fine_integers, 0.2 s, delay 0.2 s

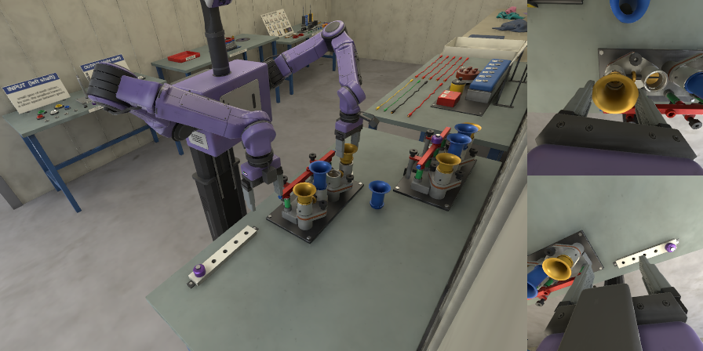R 439 -261 249, 0 0 -100, -24 -97 0, 84. L 468 173 184, 0 0 -100, -21 -98 0, 71. Base. Camera 876 -712 781, -56 58 -59, 77 63 -10
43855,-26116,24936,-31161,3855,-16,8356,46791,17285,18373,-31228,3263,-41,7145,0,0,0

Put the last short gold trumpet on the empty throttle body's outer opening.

43850,-26123,24935,-31161,3855,-16,8356,46849,17185,17267,-31232,3263,-53,6024,-1,0,1
